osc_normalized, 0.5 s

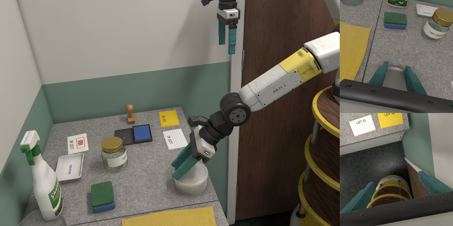R 615 -205 303, 0 0 -100, 0 -100 0, 110. L 896 190 68, 65 -8 -75, -12 -99 0, 42. Camera 993 947 707, -10 -86 -50, -99 16 -7

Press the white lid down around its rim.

[0.004, 0.003, -0.001, 0.000, 0.000, 0.000, -1.00, -0.027, 0.011, 0.234, -0.007, -0.006, 0.002, -0.49]
